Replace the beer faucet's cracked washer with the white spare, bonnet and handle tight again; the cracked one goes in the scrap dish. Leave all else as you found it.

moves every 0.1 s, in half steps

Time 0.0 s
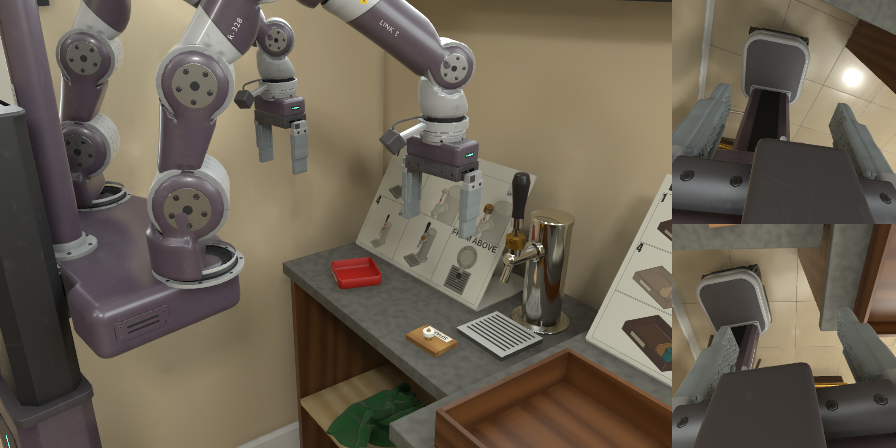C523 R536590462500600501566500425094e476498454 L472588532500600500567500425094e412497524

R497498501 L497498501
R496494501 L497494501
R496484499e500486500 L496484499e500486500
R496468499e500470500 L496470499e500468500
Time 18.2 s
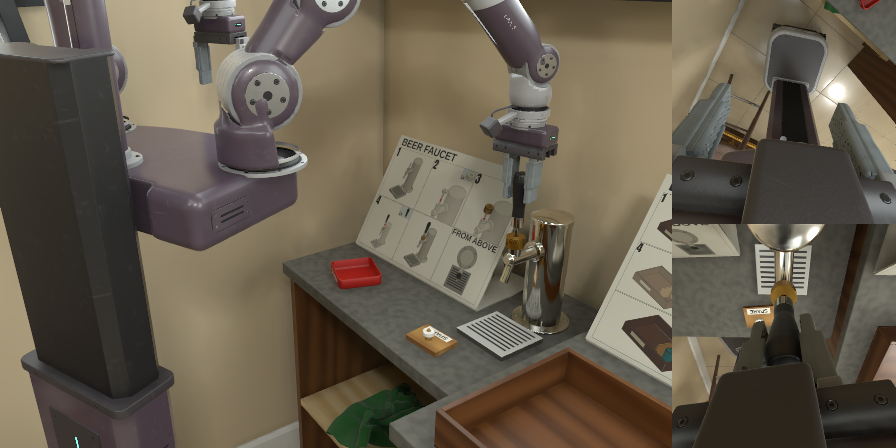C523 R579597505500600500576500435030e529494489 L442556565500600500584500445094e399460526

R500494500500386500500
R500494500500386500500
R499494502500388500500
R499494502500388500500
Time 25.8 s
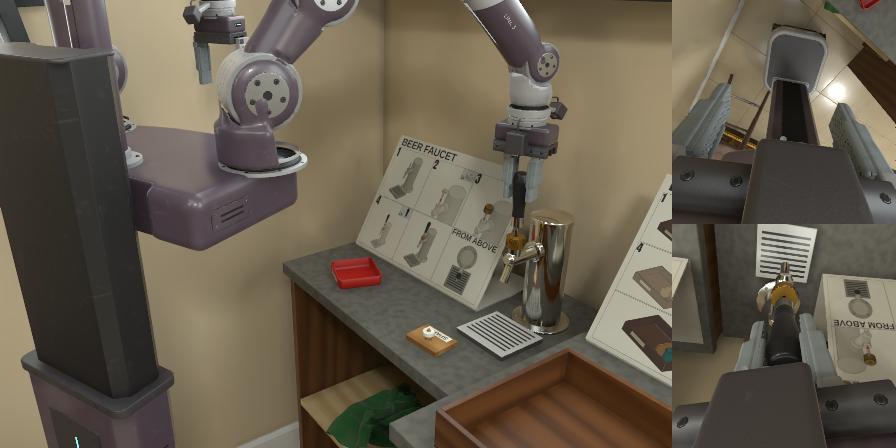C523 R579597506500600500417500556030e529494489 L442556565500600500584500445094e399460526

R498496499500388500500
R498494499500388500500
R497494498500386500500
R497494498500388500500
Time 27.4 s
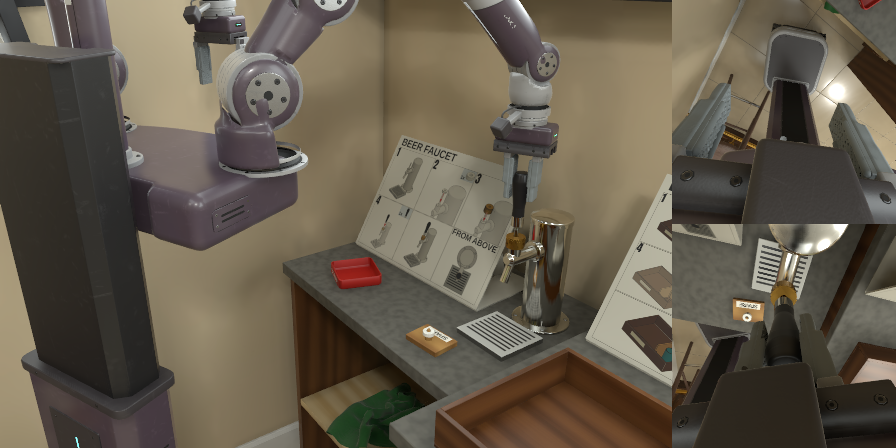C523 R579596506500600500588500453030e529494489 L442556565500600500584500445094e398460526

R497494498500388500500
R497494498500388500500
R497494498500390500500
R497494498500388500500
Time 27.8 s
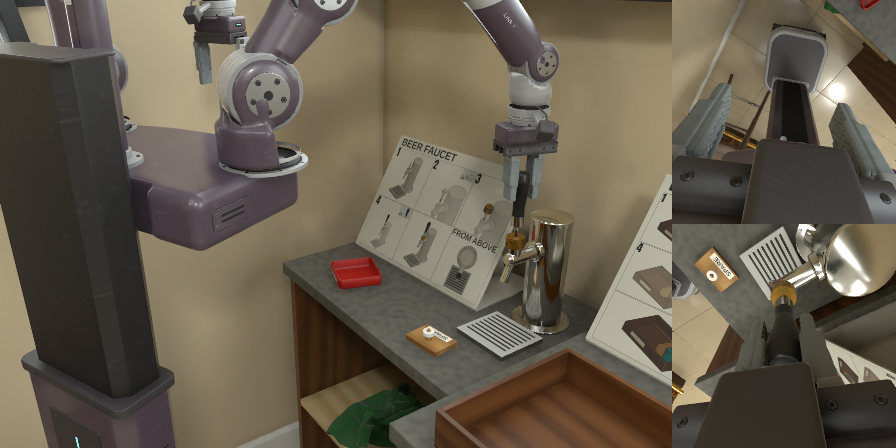C523 R579596506500600500595500531030e528494489 L442556565500600500584500445094e398460526

R497494498499386502500
R497494498499388502500
R497494498499386502500
R497494498499386502500
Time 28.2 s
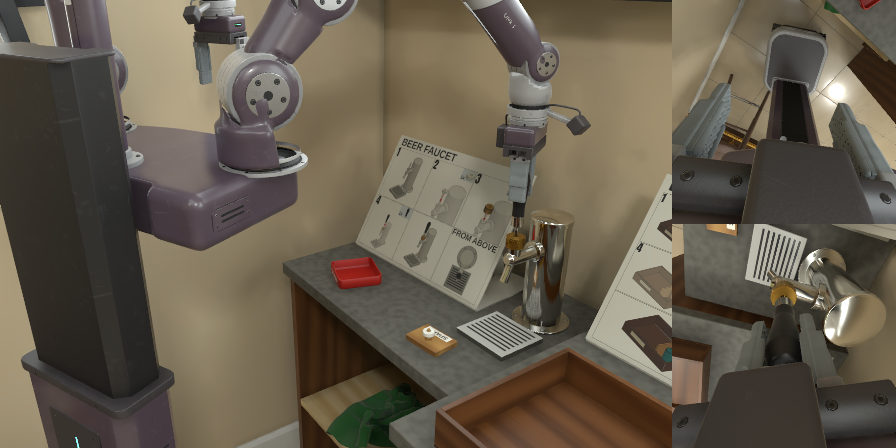C523 R579596506500600501542499591030e528494489 L442556565500600500584500445094e398460526

R497494498499388502500
R497494498497420501500
R497494498498462499500
hold
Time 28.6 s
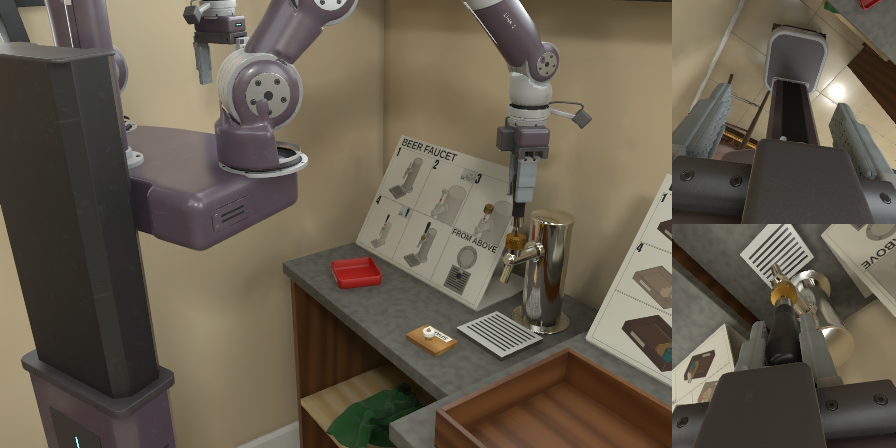C523 R579596506500600501497499600030e528494489 L442556565500600500584500445094e398460526

hold
R496498499500500500500
hold
hold
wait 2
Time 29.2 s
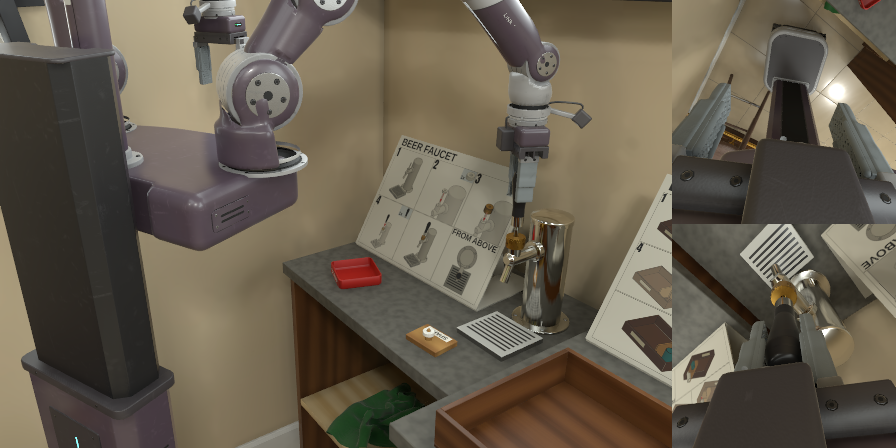C523 R579596506500600500497500600030e529494489 L442556565500600500584500445094e399460526

R497496498500500500512
hold
hold
R497498501
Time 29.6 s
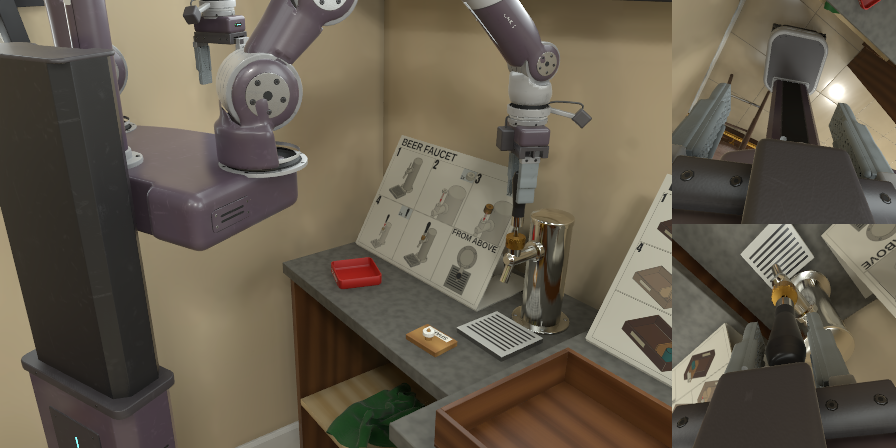C523 R579596506500600501497499600042e528493489 L441556565500600500584500445094e399460526

R497498501498524499500
R498496499498568499500
R498496499500600500500
R498498499500610500500
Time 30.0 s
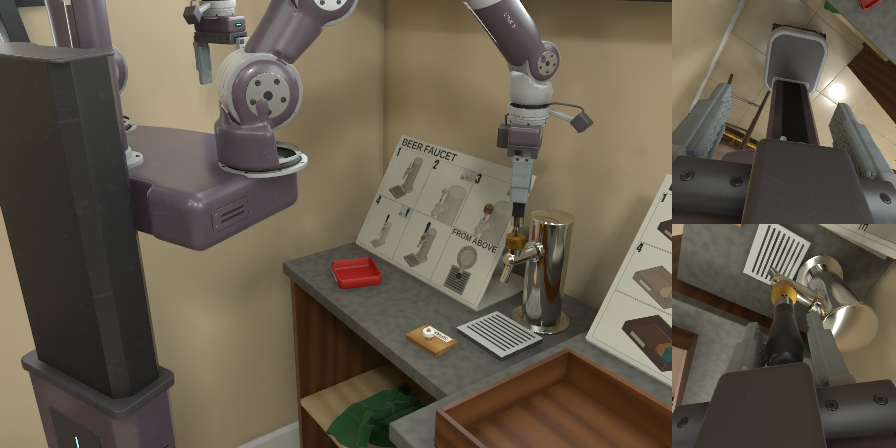C523 R579596506500600500546500589042e529494489 L442556565500600500584500445094e399460526

R497500498500612500500
R497498498499612497500
R496498499499614497500
R497498501500612500500
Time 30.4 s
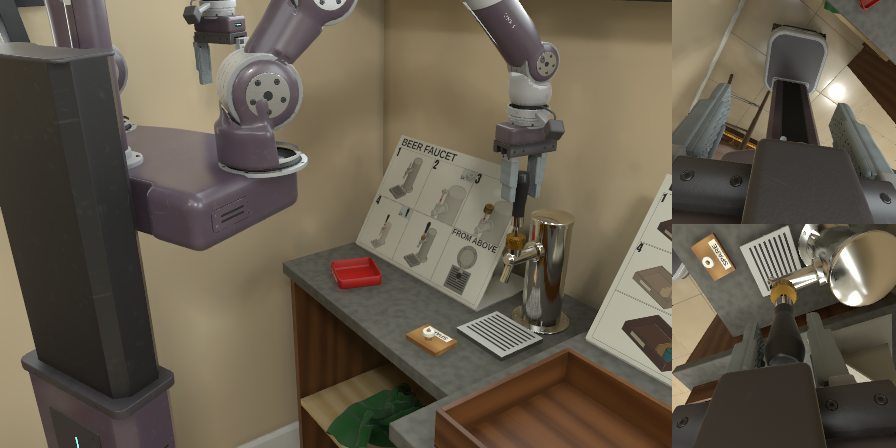C523 R579596506500600500596500527042e528494489 L442556565500600500584500445094e399460526

R497498501500612500500
R497496498500612500500
R497496498501612498500
R497498498501612498500
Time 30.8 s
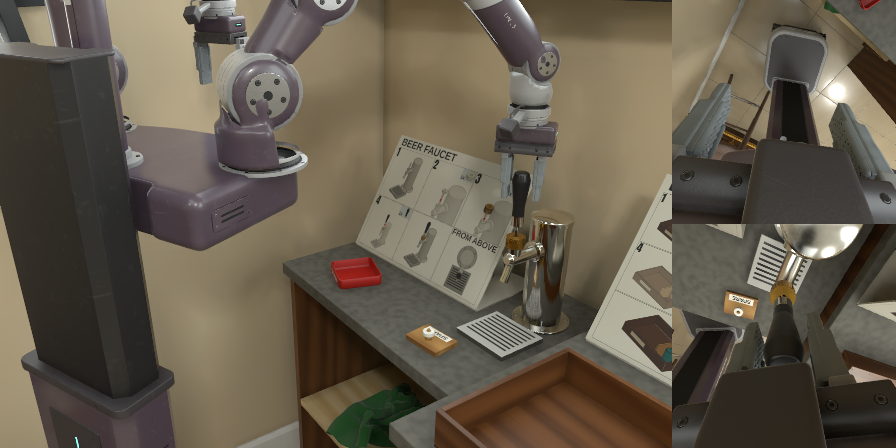C523 R579596505500600500586500449042e529494489 L442556565500600500584500445094e399460526

R496498499500612500500
R497498501500614500500
R497498501498614499500
R497498498500614500500
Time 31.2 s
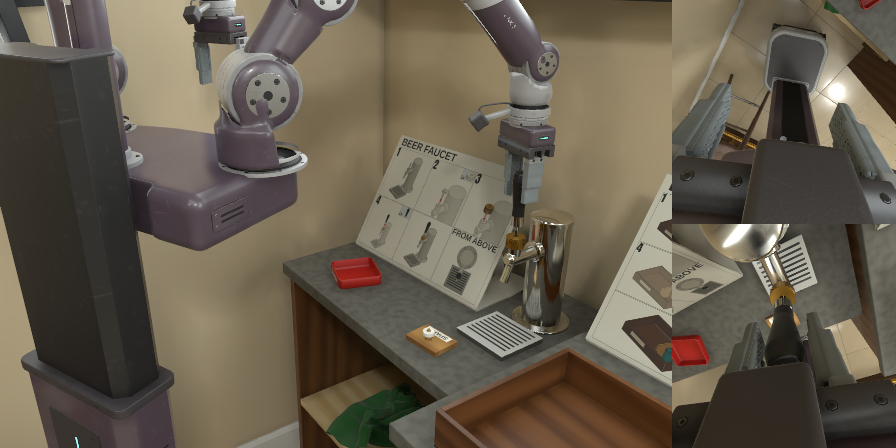C523 R579596506500600500521500402042e529494489 L442556565500600500584500445094e399460526

R497498498501612498500
R497496498501612498500
R496496499500610500500
R497498501500612500500
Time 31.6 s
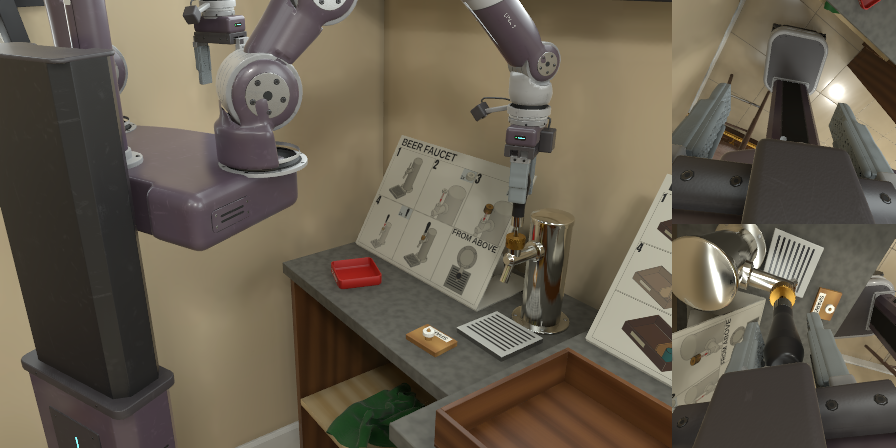C523 R579596505500600500444500417042e529494489 L441556565500600500584500445094e399460526

R497498501498612499500
R497498501499612497500
R498498499501612498500
R497498498501612498500
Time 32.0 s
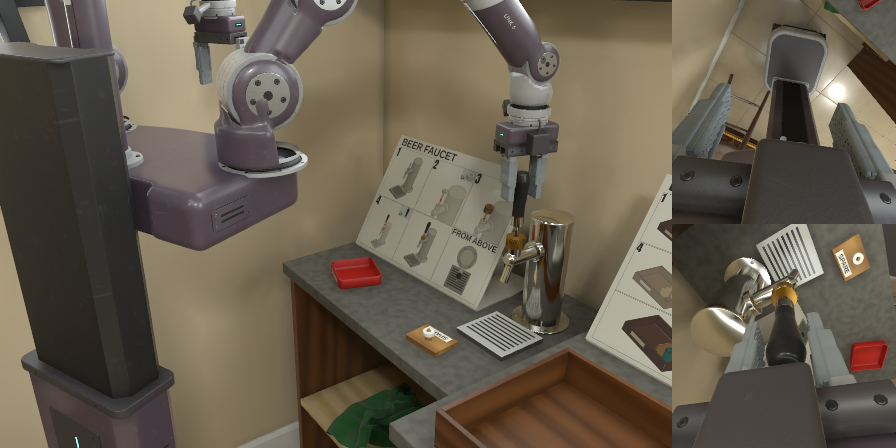C523 R579596506500600500401500483042e529494489 L442556565500600500584500445094e399460526

R497496498500614500500
R496496499500614500500
R497498501499610497500
R497498501499612497500
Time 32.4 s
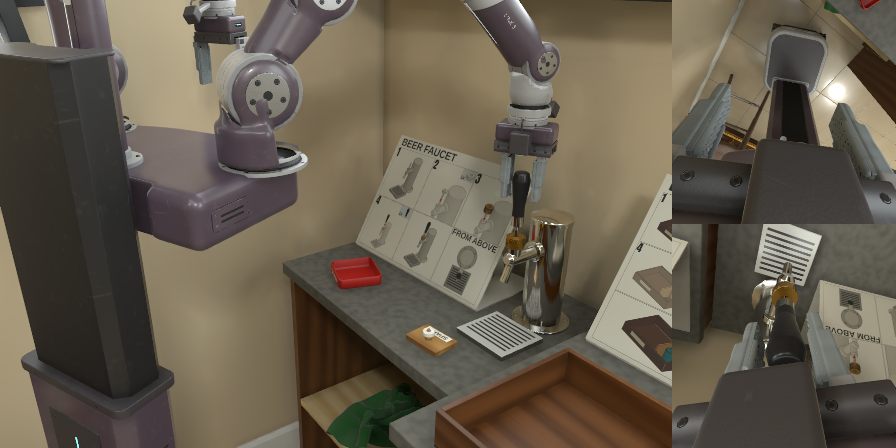C523 R579596506500600500420500560042e529494489 L442556565500600500584500445094e399460526

R496498499500590500500
R497498498500546500500
hold
hold
hold
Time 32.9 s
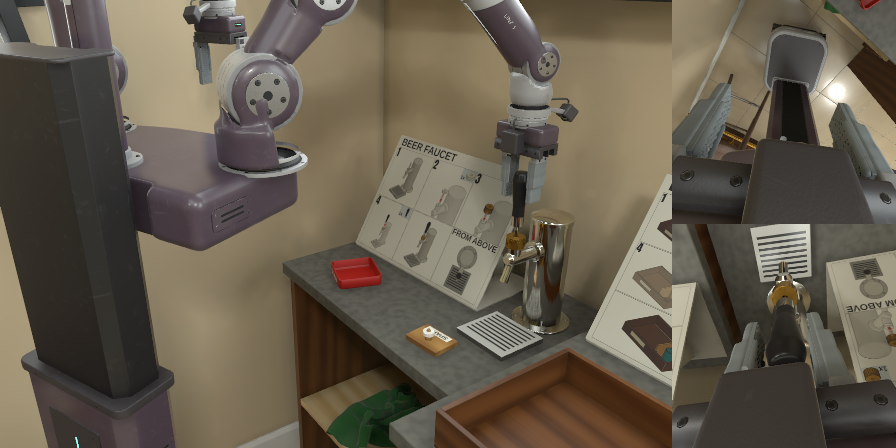C523 R579596506500600500442500581042e529494489 L442556565500600500584500445094e399460526

R496496499500500500460
R496496499500500500460
R497496501500500500463
R498498499
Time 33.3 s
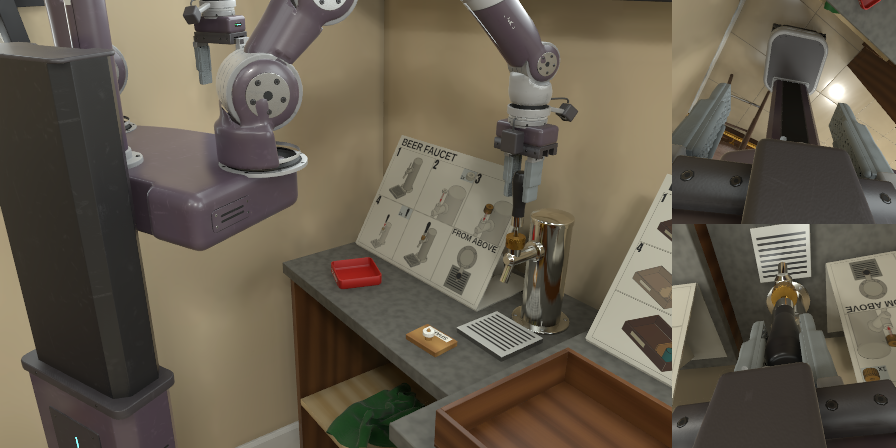C523 R579596506500600500442500582030e529494489 L442556565500600500584500445094e399460526

R498496499500474500500
R498496499500432500500
R498496499500400500500
R498494499500388500500
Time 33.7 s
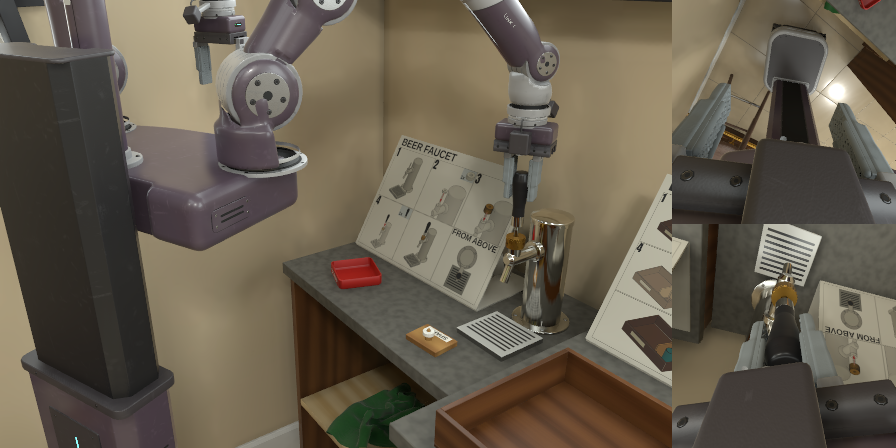C523 R579596506500600500409500542030e528494489 L442556565500600500584500445094e399460526

R498494499502388501500
R498494499502388501500
R498492499499388502500
R498492499499388502500
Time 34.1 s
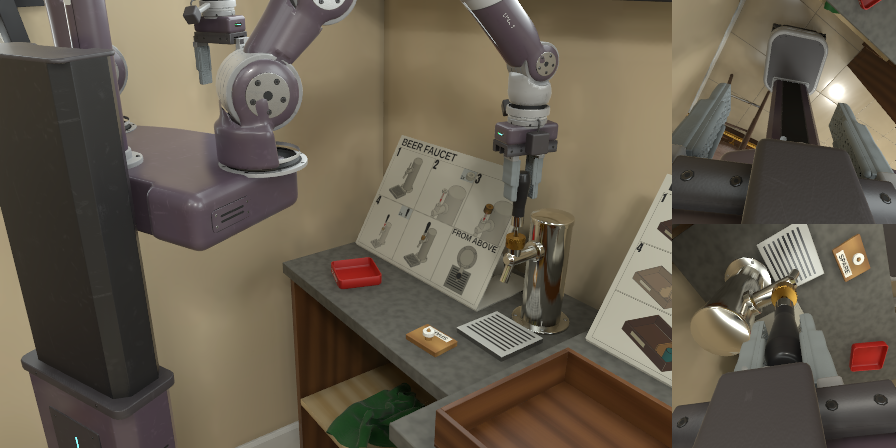C523 R579596506501600500407501463030e528494489 L442556565500600500584500445094e399460526

R497492498499386502500
R497492498499388502500
R497492498499386502500
R497492498499388502500
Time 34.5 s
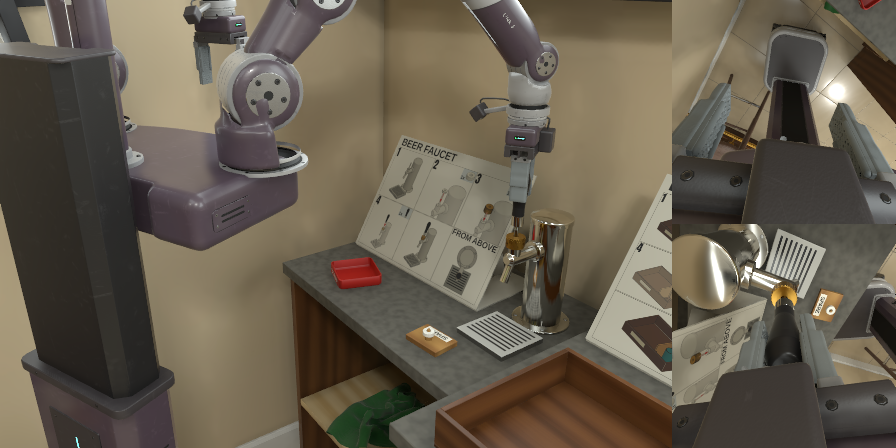C523 R579596506501600501463501407030e528493489 L442556565500600500584500445094e398460526

R497492498499388502500
R497492498499388502500
R497492498497386501500
R497492498497386501500
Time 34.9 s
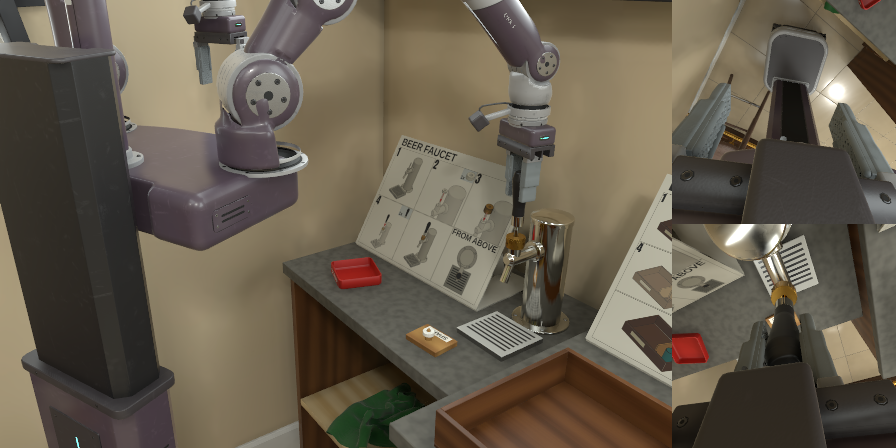C523 R579596506500600501543501410030e528494489 L442556565500600500584500445094e398460526

R498492499497388501500
R498492499498388499500
R498492499500386500500
R498492499500388500500
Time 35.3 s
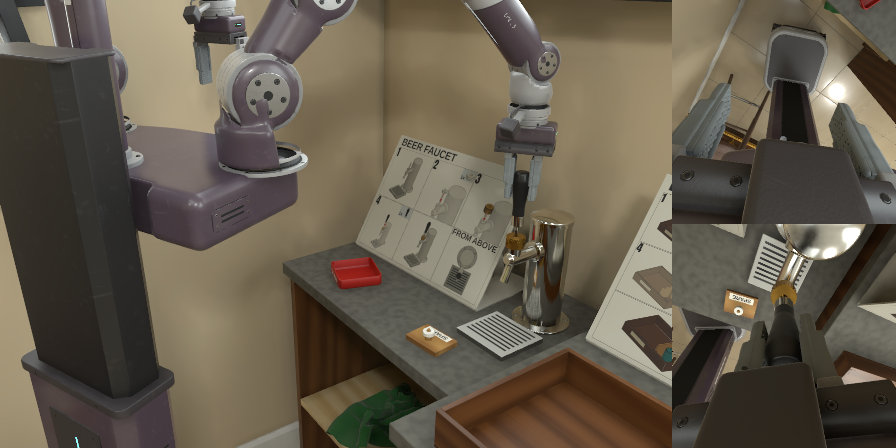C523 R579596506500600500595500469030e528494489 L442556565500600500584500445094e398460526

R498492499500388500500
R498492499500386500500
R498492499500386500500
R498492499500386500500
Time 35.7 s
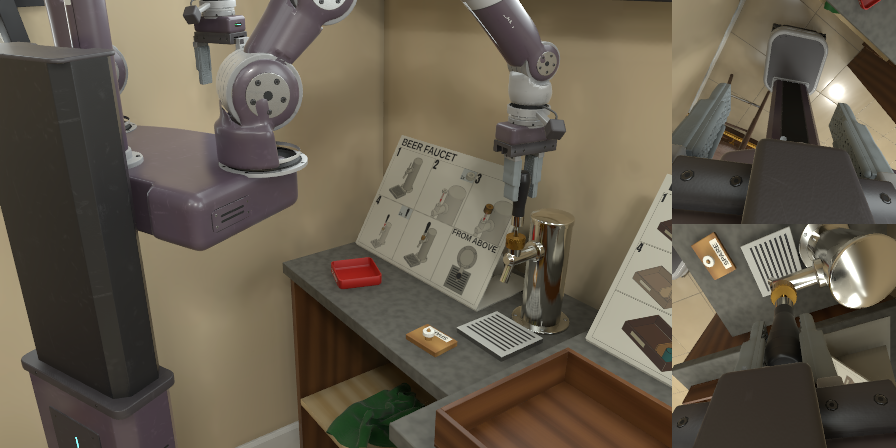C523 R579596506500600500588500548030e528494489 L442556565500600500584500445094e399460526

R498492499500388500500
R498492499499388502500
R498492499499388502500
R498492499499386502500
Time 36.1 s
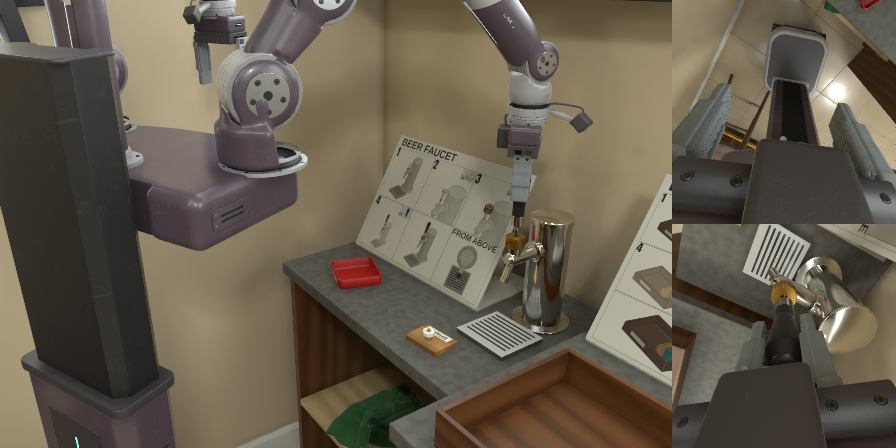C523 R579596506500600500525500597030e528494489 L442556565500600500584500445094e399460526

R498492499500412500500
R498492499500456500500
hold
hold
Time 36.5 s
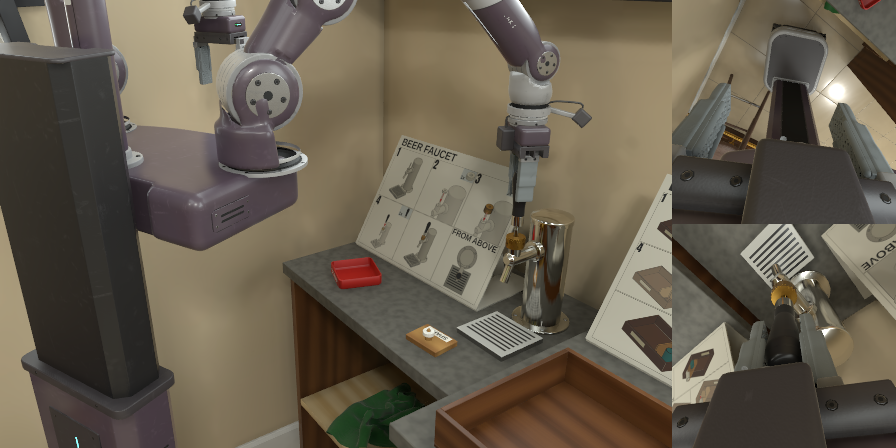C523 R579596506500600500495500600030e528494489 L442556565500600500584500445094e399460526

R497498498500500500500
hold
hold
hold
R498498499500500500500
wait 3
R498498499500500500512
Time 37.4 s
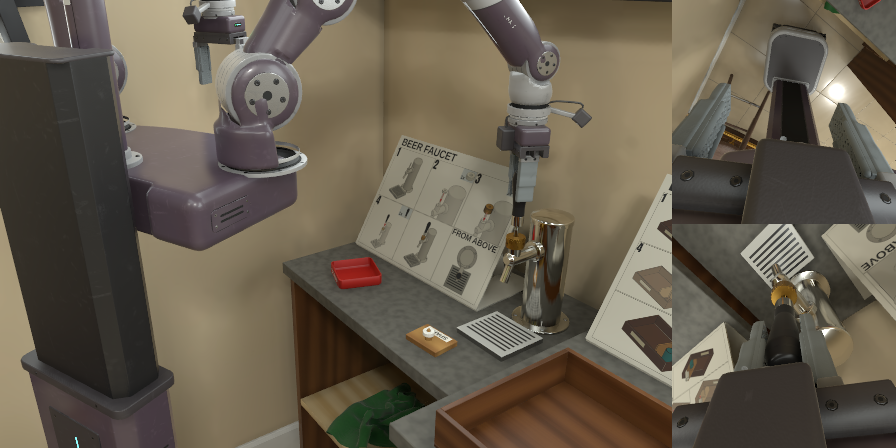C523 R579596506500600500495500600030e528494489 L441556565500600500584500445094e399460526

hold
hold
hold
hold
R496496499498530499500
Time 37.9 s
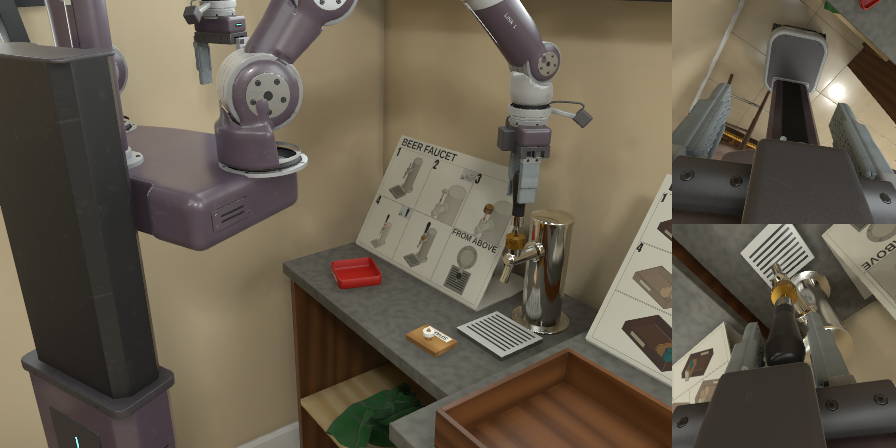C523 R579596506500600500495500600042e529494489 L442556565500600500584500445094e399460526

R496494499498574499500
R496494499500602500500
R497498498501610498500
R498500499499612497500
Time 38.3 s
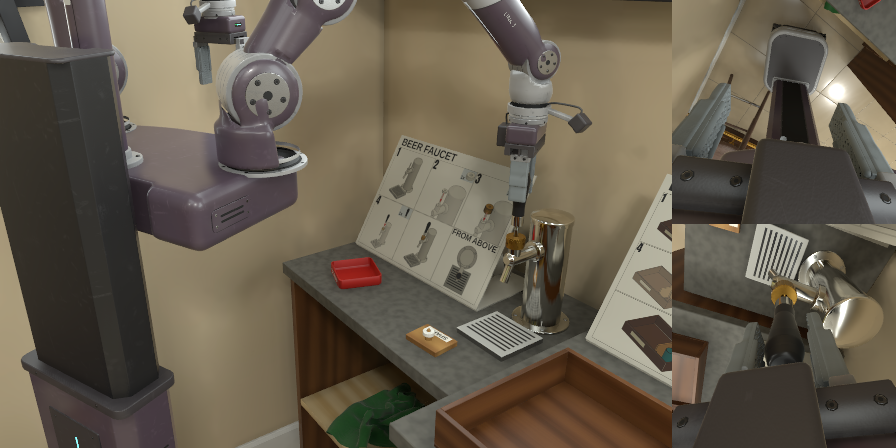C523 R579596506500600500556500583042e528494489 L442556565500600500584500445094e399460526

R497498498500612500500
R496498499500612500500
R497498498500612500500
R497498501498614499500
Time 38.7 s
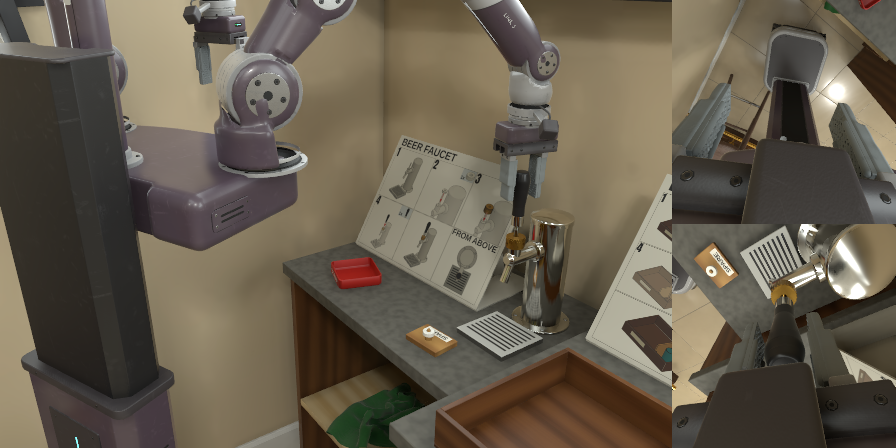C523 R579596506500600500599500516042e528494489 L442556565500600500584500445094e399460526

R498496499499612497500
R497498501501612498500
R497498498501614498500
R497498498500614500500
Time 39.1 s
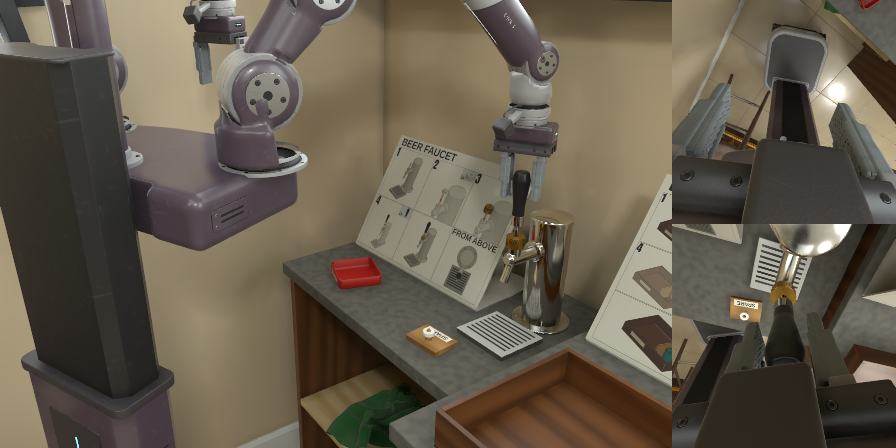C523 R579596506500600500580500440042e528494489 L442556565500600500584500445094e399460526

R497496498500614500500
R497496501500614500500
R497496501501612498500
R497498501499612497500
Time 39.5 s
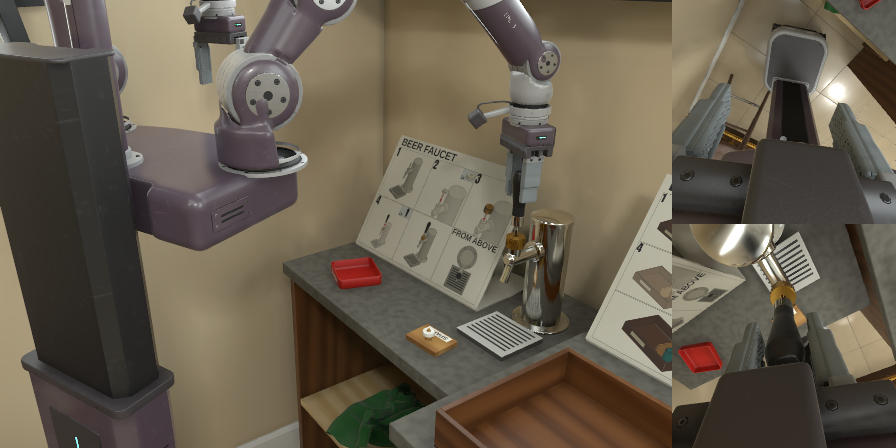C523 R579596506500600500510500401042e528494489 L442556565500600500584500445094e399460526

R497498498500612500500
R497498498500612500500
R497496498501614498500
R497496501499614497500
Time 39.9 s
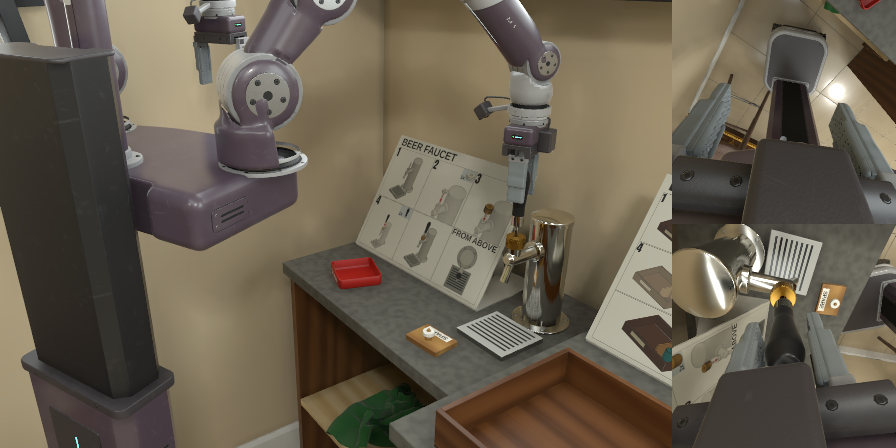C523 R579596506500600500435500424042e528494489 L442556565500600500584500445094e399460526

R497498501501612498500
R496498499500612500500
R497498498500612500500
R498496499499614497500
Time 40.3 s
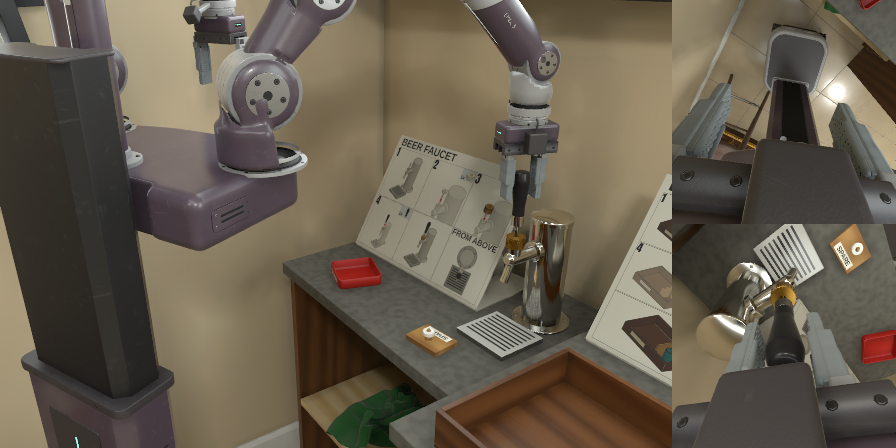C523 R579596506500600500400500495042e528494489 L442556565500600500584500445094e399460526

R498496499499614497500
R496496499501614498500
R496498499500612500500
R497498498500584500500
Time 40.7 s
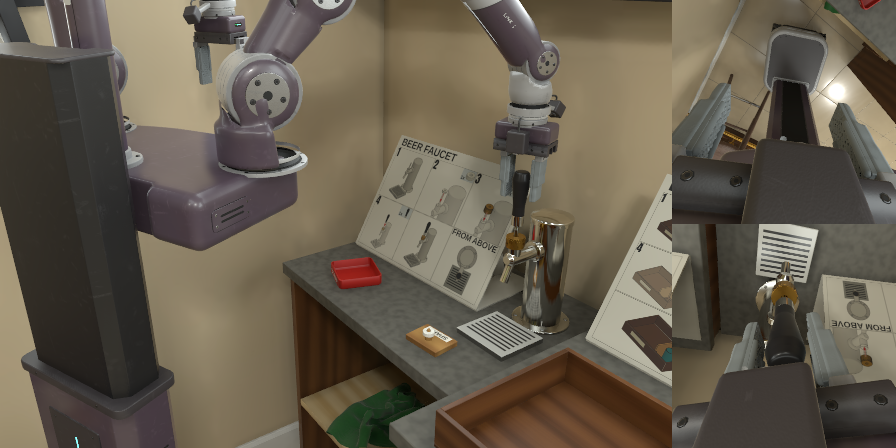C523 R579596506500600500428500569042e528494489 L442556565500600500584500445094e399460526

R498498499500540500500
hold
hold
R496496499498500499460
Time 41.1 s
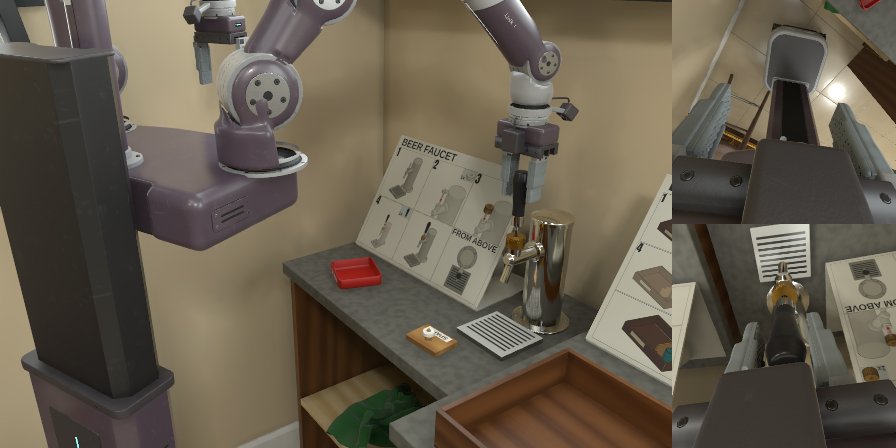C523 R579596506500600500441500581042e528494489 L442556565500600500584500445094e399460526

R496496499498500499460
R498498499501500498469
hold
hold
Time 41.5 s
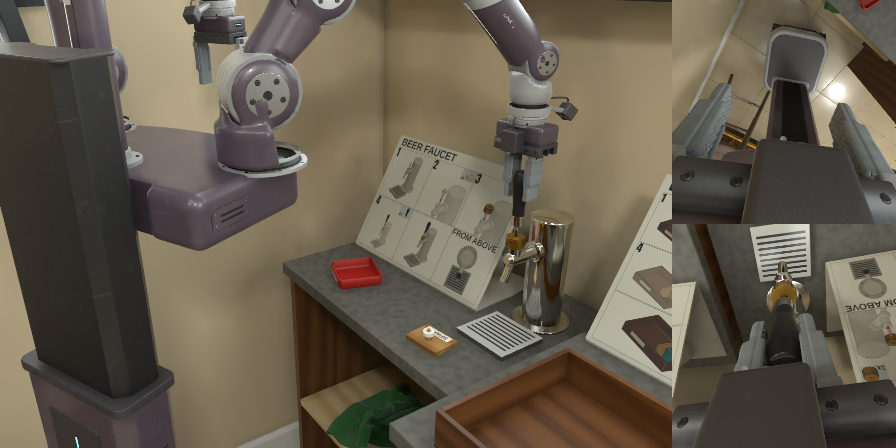C523 R579596506500600500442500581030e528494489 L441556565500600500584500445094e399460526

R497498498500472500500
R497496498500430500500
R497496498500402500500
R497494498500396500500
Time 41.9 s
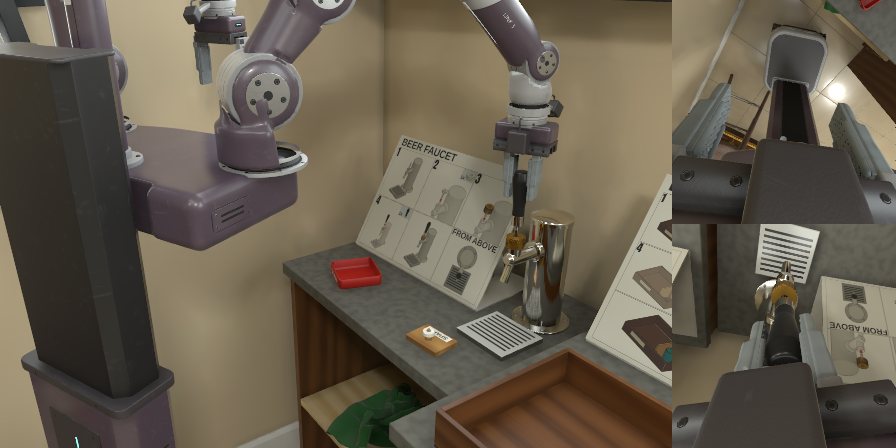C523 R579596506500600500414500550030e528494489 L442556565500600500584500445094e399460526

R497494498499394502500
R497494498499392502500
R497492498499392502500
R497492498499394502500
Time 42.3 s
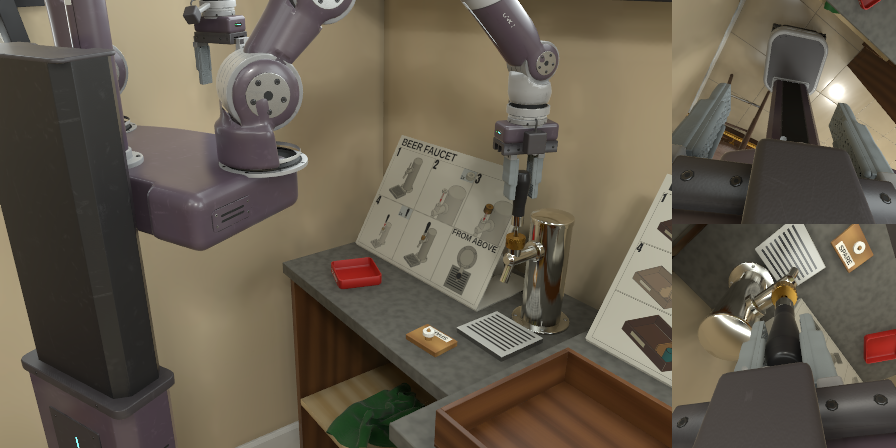C523 R579596506501600500403501477030e528494489 L442556565500600500584500445094e398460526

R497492498499392502500
R497492498499394502500
R497492498499392502500
R497492498499392502500
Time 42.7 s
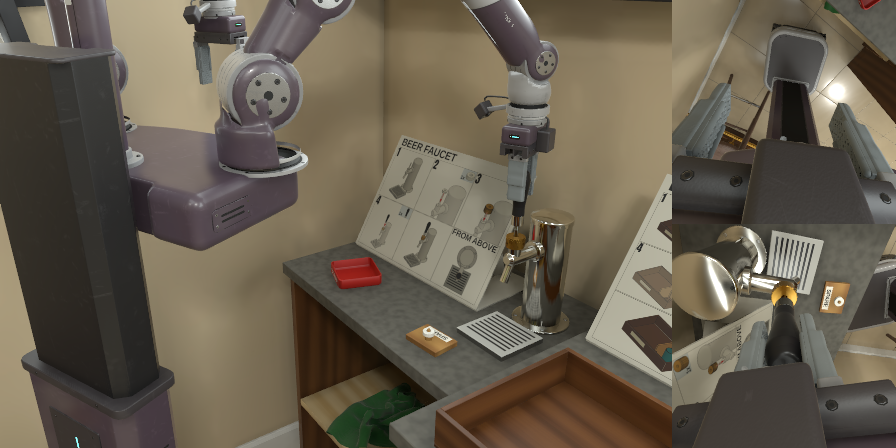C523 R579596506501600500447501415030e528493489 L442556565500600500584500445094e398460526

R497492498499394502500
R497492498497392501500
R498492499497392501500
R498492499497394501500
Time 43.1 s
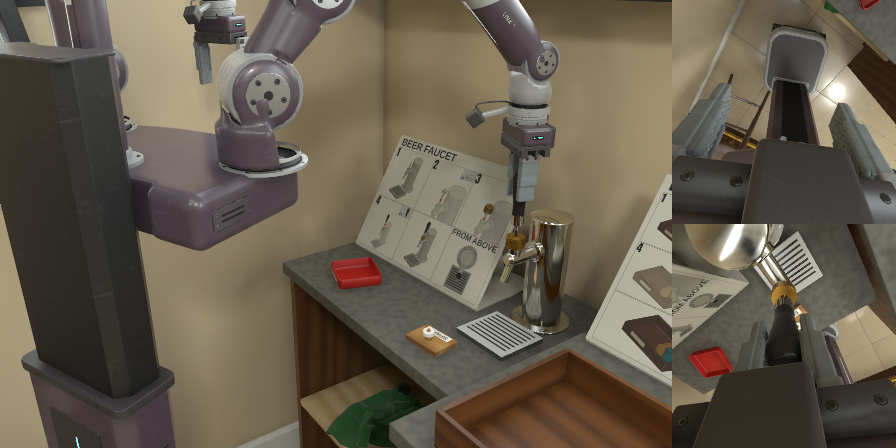C523 R579596506500600501522501402030e528493489 L442556565500600500584500445094e398460526

R498492499497394501500
R498492499497394501500
R498492499498392499500
R498492499498392499500
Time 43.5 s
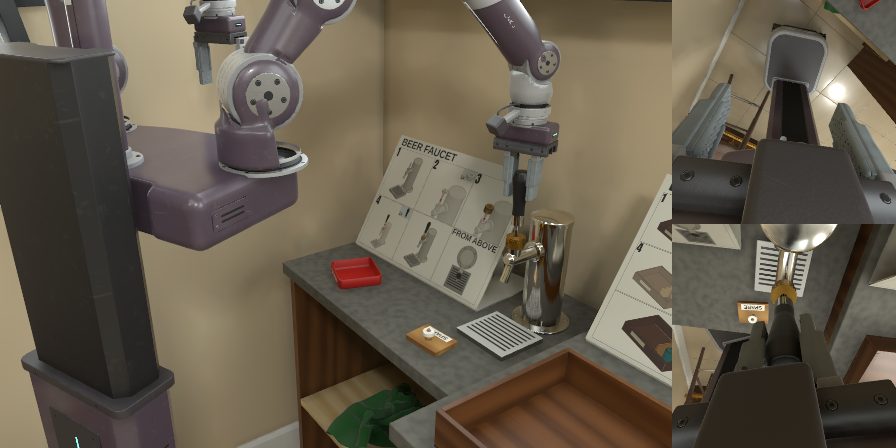C523 R579596506500600500584500445030e528494489 L442556565500600500584500445094e399460526

R498492499500394500500
R498492499500392500500
R498492499500392500500
R498492499500392500500
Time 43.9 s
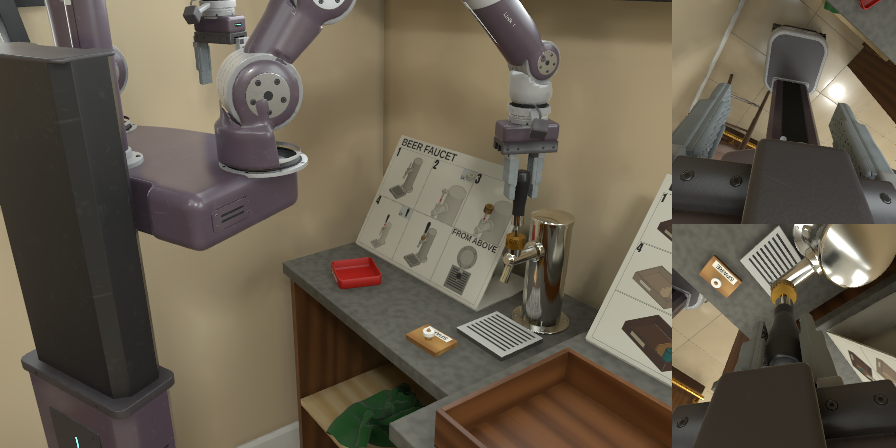C523 R579596506500600500598500519030e528494489 L442556565500600500584500445094e399460526

R497492501500394500500
R497492501500394500500
R496498499500420500500
R497500498500460500500
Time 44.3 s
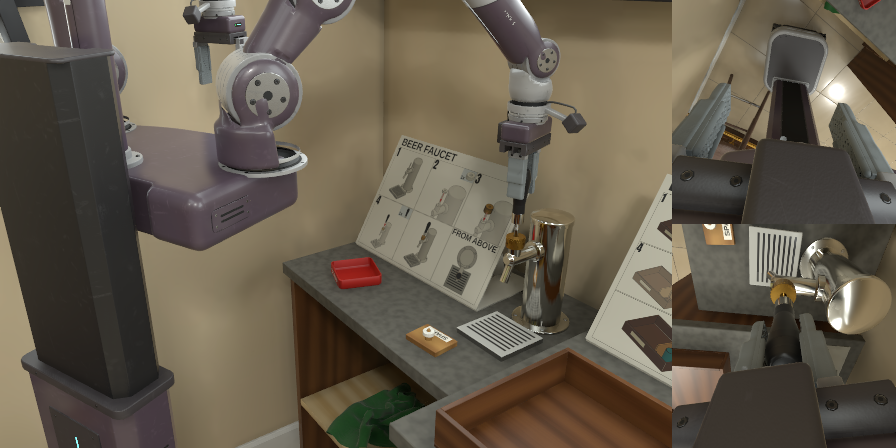C523 R579595506500600500563500578030e528493489 L442556565500600500584500445094e399460526

hold
hold
R496494499
R496484499
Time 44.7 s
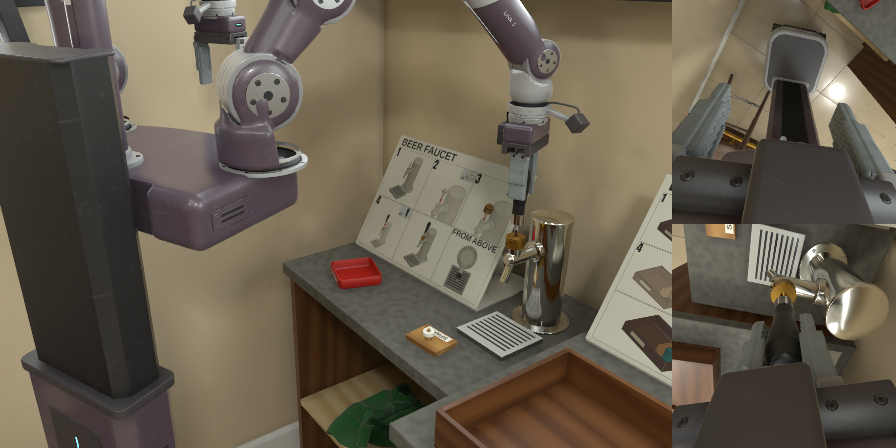C523 R579595506500600500559500581030e528493489 L442556565500600500584500445094e399460526

R497474498
R499470490500502500500
R504474479500504500500
R512492463500508500500
